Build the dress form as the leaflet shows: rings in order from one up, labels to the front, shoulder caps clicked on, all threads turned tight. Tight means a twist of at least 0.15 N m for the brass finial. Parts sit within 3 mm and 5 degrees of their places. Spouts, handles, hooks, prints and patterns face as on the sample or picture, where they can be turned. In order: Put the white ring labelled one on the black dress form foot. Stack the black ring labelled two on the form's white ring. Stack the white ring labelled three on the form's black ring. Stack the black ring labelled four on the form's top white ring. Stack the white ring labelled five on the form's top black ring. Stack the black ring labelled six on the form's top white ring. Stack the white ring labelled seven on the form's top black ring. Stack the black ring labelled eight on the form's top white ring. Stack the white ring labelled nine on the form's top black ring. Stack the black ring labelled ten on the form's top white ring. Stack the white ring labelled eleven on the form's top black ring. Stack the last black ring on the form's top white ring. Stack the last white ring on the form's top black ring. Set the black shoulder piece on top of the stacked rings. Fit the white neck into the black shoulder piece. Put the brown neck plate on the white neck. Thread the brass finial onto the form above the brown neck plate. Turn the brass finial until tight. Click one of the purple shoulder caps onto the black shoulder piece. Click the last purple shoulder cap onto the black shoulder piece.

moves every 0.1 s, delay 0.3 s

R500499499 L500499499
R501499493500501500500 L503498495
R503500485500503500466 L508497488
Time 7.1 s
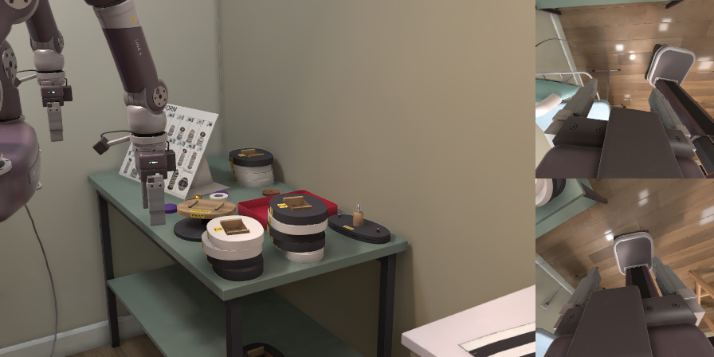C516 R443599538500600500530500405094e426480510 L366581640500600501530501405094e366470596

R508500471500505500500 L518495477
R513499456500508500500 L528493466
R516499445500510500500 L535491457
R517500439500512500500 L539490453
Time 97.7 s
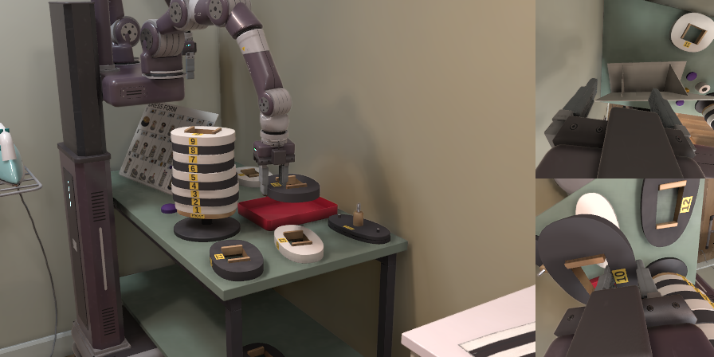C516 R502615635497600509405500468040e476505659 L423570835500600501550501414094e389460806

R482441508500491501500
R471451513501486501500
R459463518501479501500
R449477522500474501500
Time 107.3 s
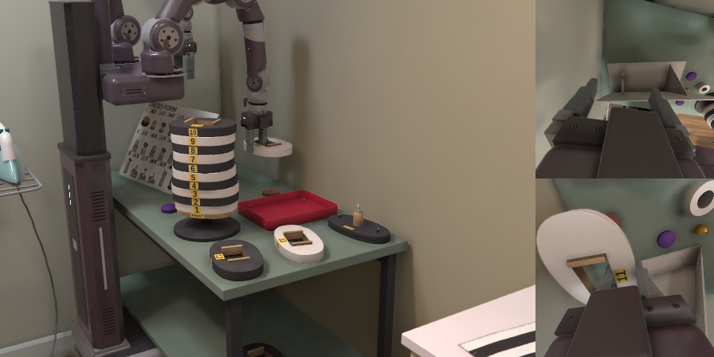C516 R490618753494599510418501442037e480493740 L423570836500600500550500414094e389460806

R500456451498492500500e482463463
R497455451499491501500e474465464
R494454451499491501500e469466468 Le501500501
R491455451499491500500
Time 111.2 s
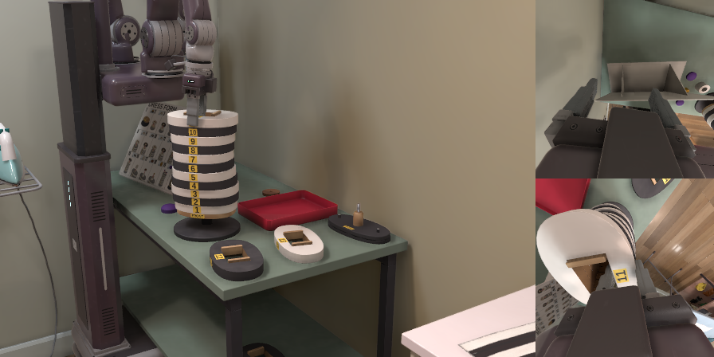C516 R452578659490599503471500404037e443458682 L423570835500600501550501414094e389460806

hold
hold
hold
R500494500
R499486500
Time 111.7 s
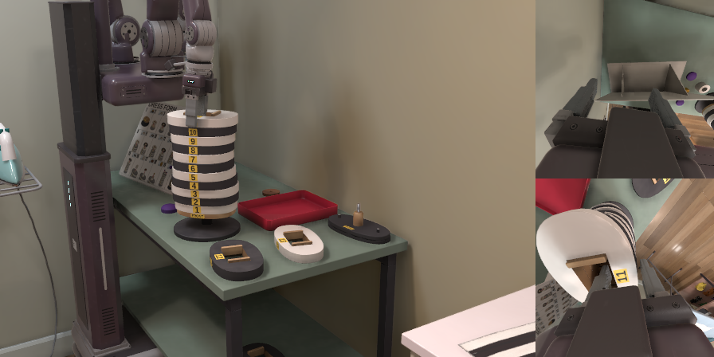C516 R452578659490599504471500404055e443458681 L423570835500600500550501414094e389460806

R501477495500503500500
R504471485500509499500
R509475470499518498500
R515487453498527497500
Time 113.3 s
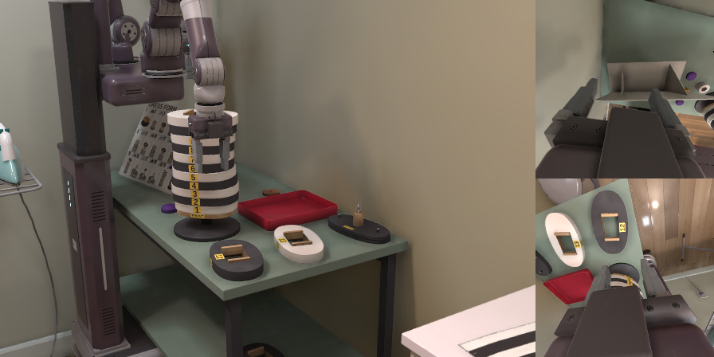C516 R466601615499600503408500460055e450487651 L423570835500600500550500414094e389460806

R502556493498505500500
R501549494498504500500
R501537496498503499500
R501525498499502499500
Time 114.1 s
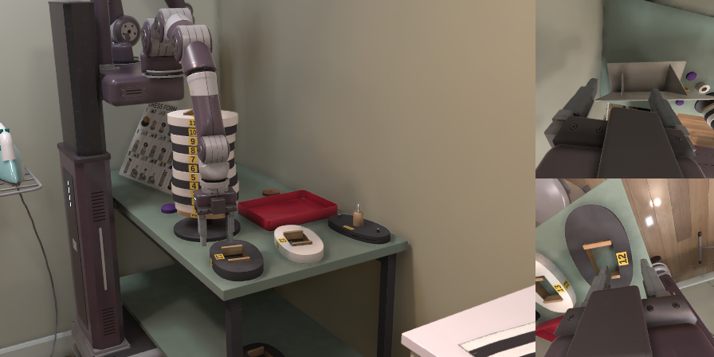C516 R468643608500600501404500473055e454526641 L423570835500600501550501414094e389460806

hold
R500504501
R500511501
R500518501
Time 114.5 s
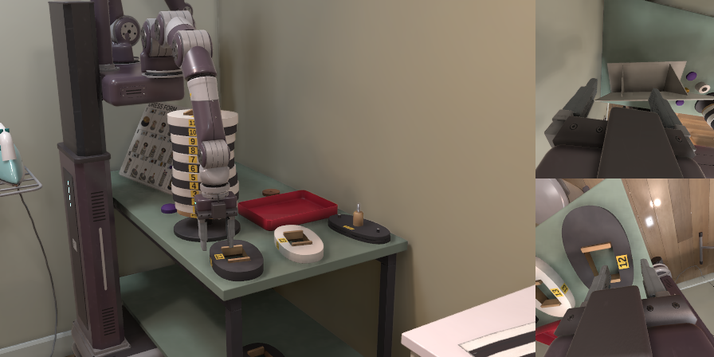C516 R468645608500600500404500473055e454528641 L423570835500600501550501414094e389460806

R500521501
R499518501
R499512501
R500506500e501506498 Le500499500
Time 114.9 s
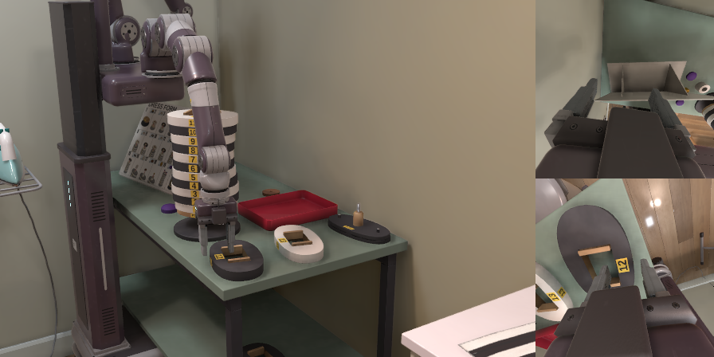C516 R468649608500600500404500473055e454533642 L423570835500600501550501414094e389460806

R500503501
hold
R500498501500500500460
R500499501500500500460
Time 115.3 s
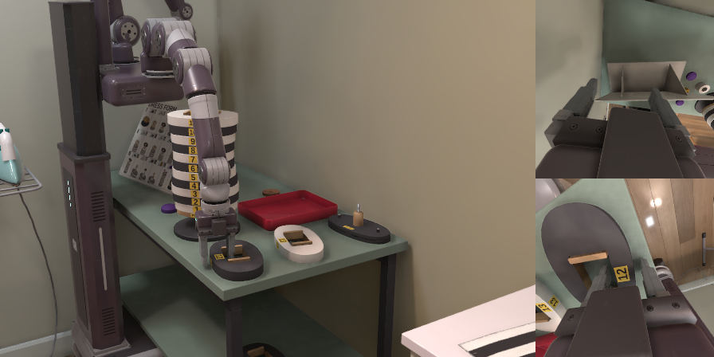C516 R468655608500600500404500473055e454539642 L423570835500600501550501414094e389460806

R500499501500500500460
R500499501500500500490
R500498501500500500490
R500491501500500500490
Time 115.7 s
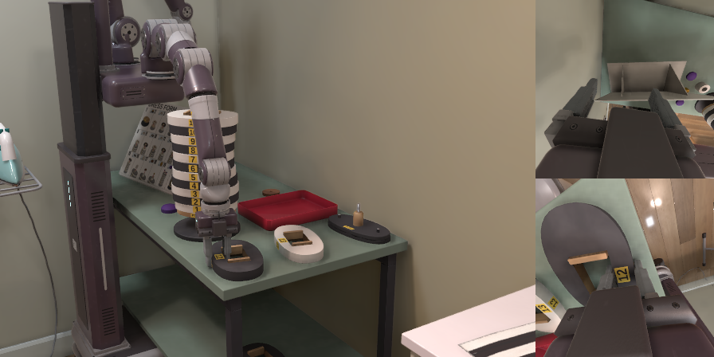C516 R468655608500600500404500473032e454539641 L423570835500600501550501414094e389460806

R499480500
R499464501500499500500
R498451504500498500500
R498441505500498500500
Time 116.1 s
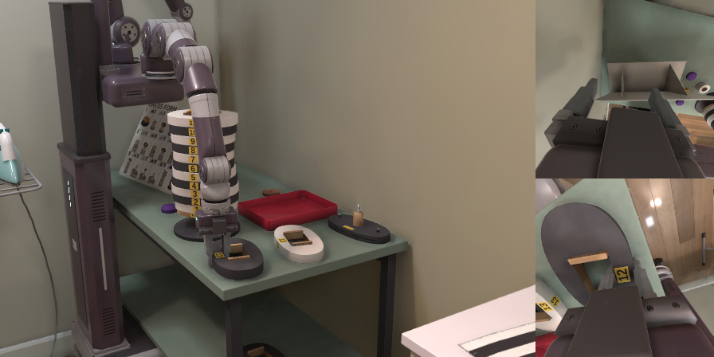C516 R468653608500600500404500473032e454538641 L423570835500600501550501414094e389460806

R498438506500497500500
R498436506501497500500
R498437506501497500500
R498436506501497500500
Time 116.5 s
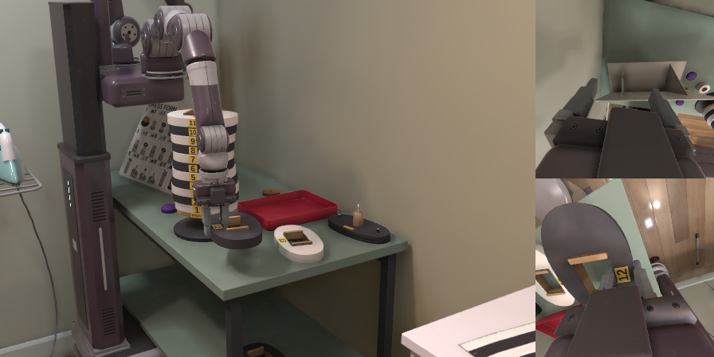C516 R468633609500600499404500471032e454518641 L423570835500600501550501414094e389460806

R498436506501497500500
R497436506501497501500
R497436506501497501500
R498436506501496500500
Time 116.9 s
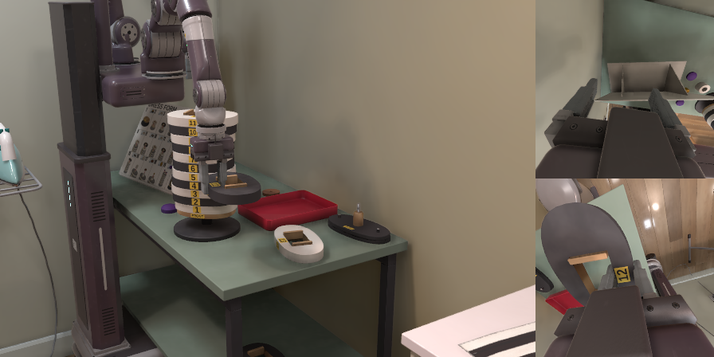C516 R467607612501600499406500466032e451495647 L423570835500600501550501414094e389460806

R497437509500495500500
R493444520500489500500
R488454533501481500500
R484470547501474501500
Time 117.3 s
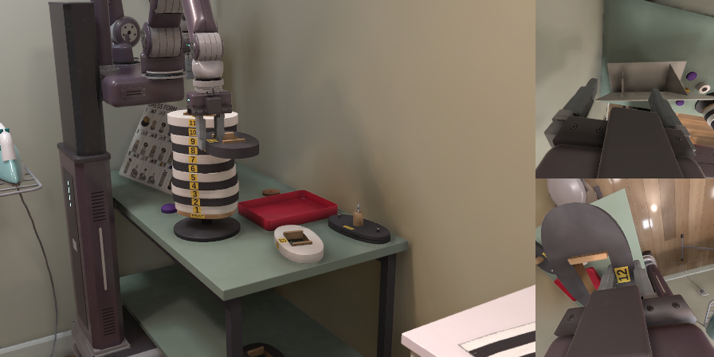C516 R466580614500600500408500461032e447476658 L423570835500600501550501414094e389460806

R483483556501469501500
R483491560501467501500
R484494559501468500500
R486496553501471500500
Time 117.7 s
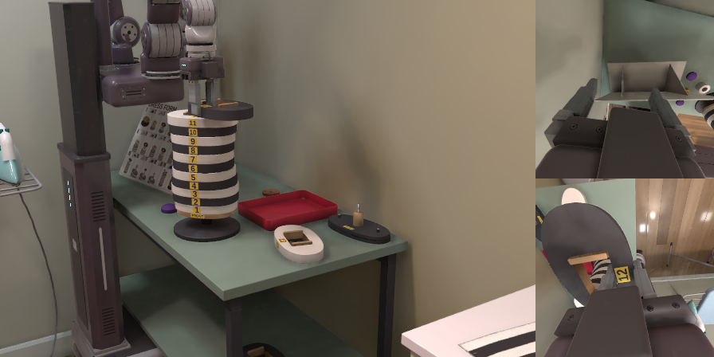C516 R460565629500600499423499436032e441461673 L423570835500600501550501414094e389460806

R489496545501476500500
R492497533501483501500
R495498522501489501500
R498499511501494500500
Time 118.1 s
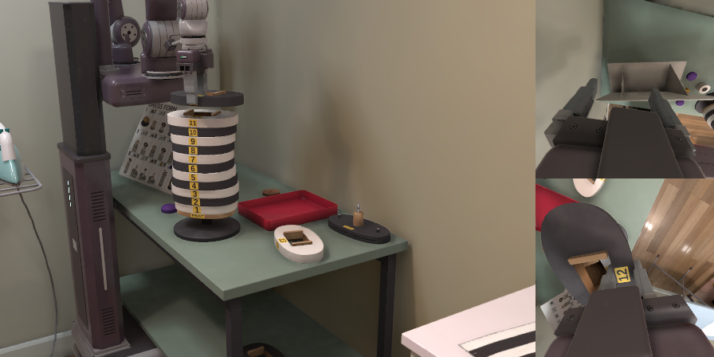C516 R454563652500600499458499409032e435452690 L423570835500600501550501414094e389460806

hold
hold
hold
hold
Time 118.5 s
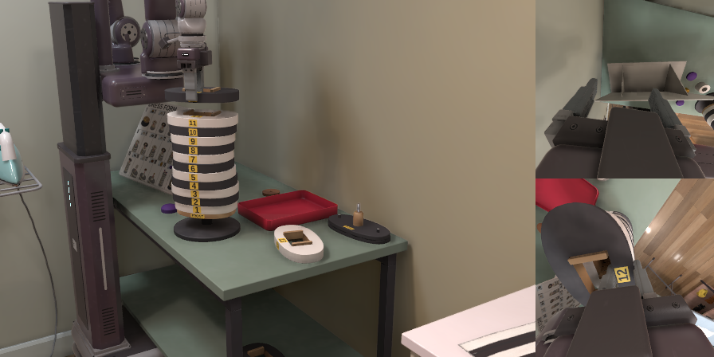C516 R452562660500600500471500404032e432450697 L423570835500600501550501414094e389460806

R500506501
R500514501
R500518501
R500518500
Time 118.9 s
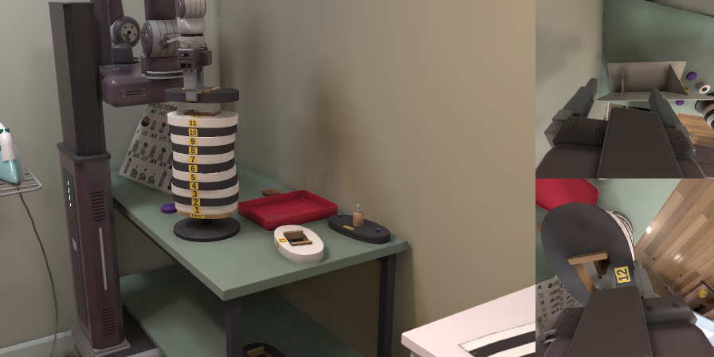C516 R452562659500600500471500404032e432450697 L423570835500600500550501414094e389460806

R500515501
R500511501
R499505501
hold
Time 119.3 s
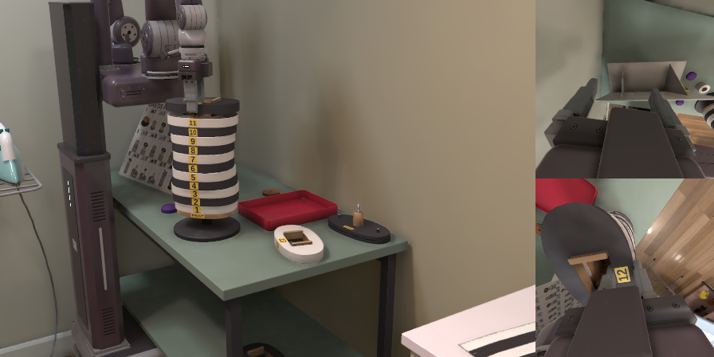C516 R452570660500600500471500404032e435453691 L423570835500600500550501414094e389460806

R500500501500499500500
hold
hold
R500500500500500500518
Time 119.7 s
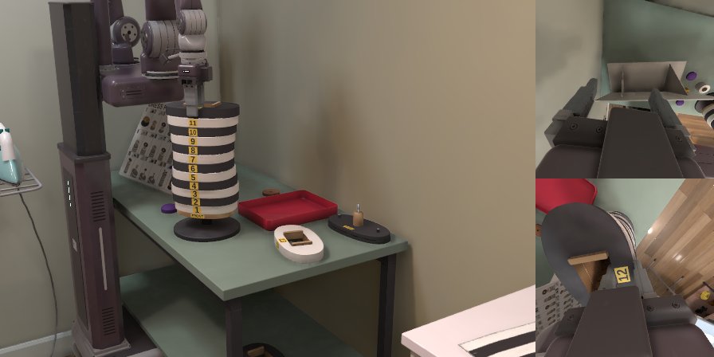C516 R452572660500600500471500404032e437454689 L423570835500600500550501414094e389460806

hold
hold
hold
R499498501
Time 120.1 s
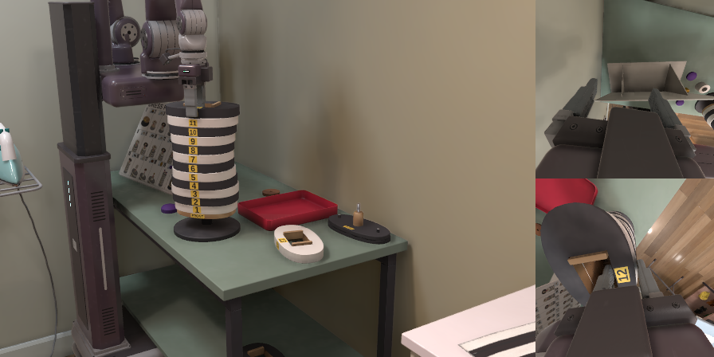C516 R452572660500600500471500404050e437454689 L423570835500600500550501414094e389460806

R499491501
R501482501500499500500
R511474505500494500500
R522472510500487500503
R537480519500477500500
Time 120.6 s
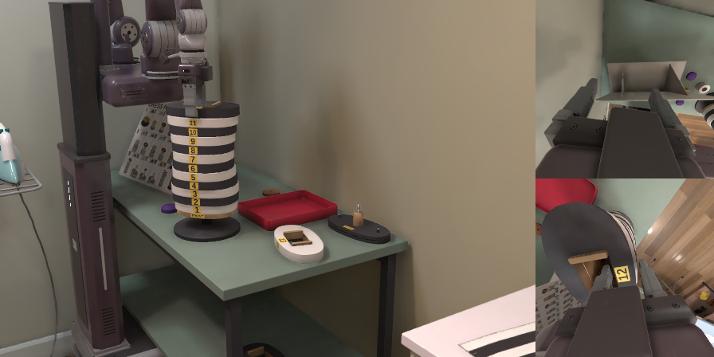C516 R452571660500600500472500404050e436453690 L423570835500600501550501414094e389460806

R548491526500469500500
R551498532501465500500
R548500534501464499500
R544500538501464499500
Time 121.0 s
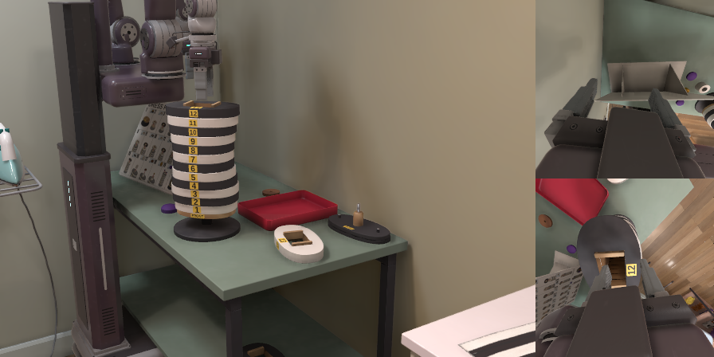C516 R461561664500600500489500401053e435450699 L422570835500600501550501414094e389460806

R540503541501464499500
R535513545501465499500
R531524546501465499500
R526530548501466499500
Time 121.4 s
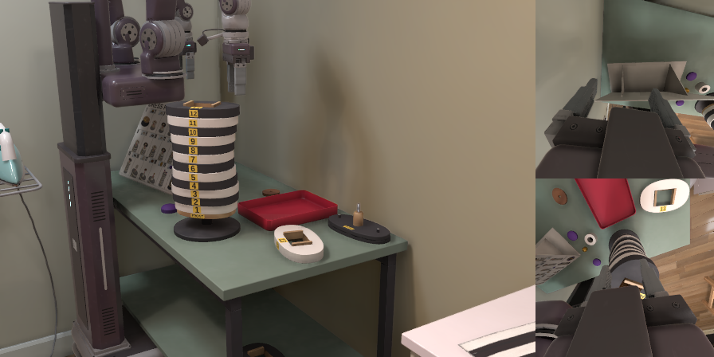C516 R481561678499600499539500408053e443451702 L423570835500600501550501414094e389460806

R522531549501467499500
R518531550501468499500
R515530550501469499500
R510526546501473499500
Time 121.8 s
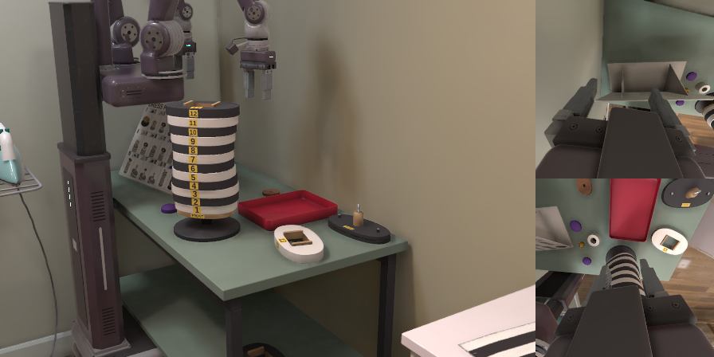C516 R494569696499600499579500438053e455455706 L423570835500600501550501414094e389460806

R506521539501478499500
R503515528502484499500
R502510519502489499500
R500505510
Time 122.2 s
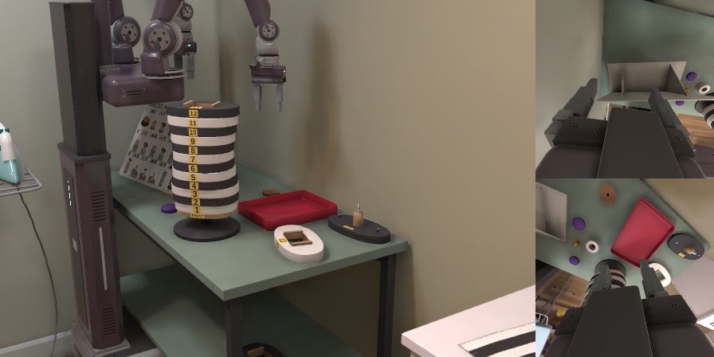C516 R500581716499600499597500477053e468463715 L423570835500600501550501414094e389460806

hold
R499500500500500500500
hold
hold
